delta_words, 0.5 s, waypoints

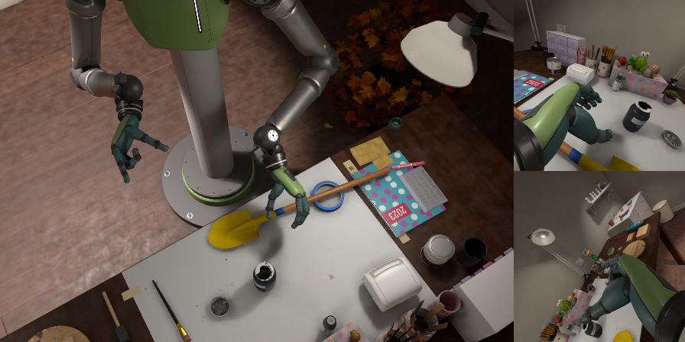R -299 1058 575, 70 11 -71, -72 4 -70, 72, tips 15 -12 123, 15 105 124, 6 44 75, -10 40 66, -21 39 60. L 34 1271 513, -25 63 -74, -90 14 42, 58, tips 15 -9 125, 21 -83 126, 4 -82 126, -12 -83 122, -27 -83 110. Camera 1387, -2 89 46, 100 3 0

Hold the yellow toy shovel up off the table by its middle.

R right 0 tipaway 0 close 1t500500500i500500500m500499500r500500500l500500500 L right 51 up 2 away 104 tipnear 6 cw 25 tipright 9 close 18t500489500i500510500m500508500r500506500l500505500
